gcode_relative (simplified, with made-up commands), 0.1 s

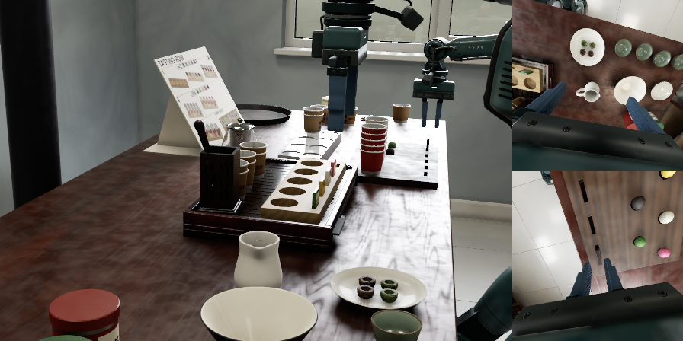R 257 -627 99, 0 0 -100, 100 0 0, 24. L 381 387 301, 0 0 -100, 0 100 0, 110. Base. Camera 264 1299 476, 24 -93 -27, -97 -26 2

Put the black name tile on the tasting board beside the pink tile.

T1 G91 G1 X-0.3 Y-0.2 Z-4.0
